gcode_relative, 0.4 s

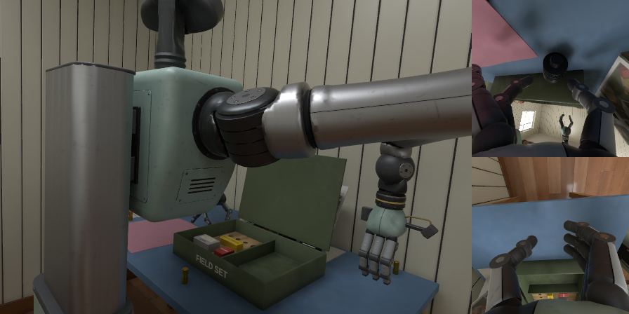R 414 -348 963, 1 1 -100, -100 0 -1, 43, tips 0 -31 145, 23 30 146, 0 30 147, -23 30 147. L 536 348 853, -32 -56 -76, 89 -44 -5, 58, tips 0 39 145, 23 -102 129, 0 -37 147, -23 -102 129. Base. Camera -299 -571 1266, 70 70 -11, 71 -70 7

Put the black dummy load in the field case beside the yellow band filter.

T1 G91 G1 X0.0 Y0.0 Z0.0 A0.0 B0.0 C0.0 S43.7
T2 G91 G1 X-0.1 Y-0.7 Z-24.3 A0.2 B-0.3 C-0.1 S58.5
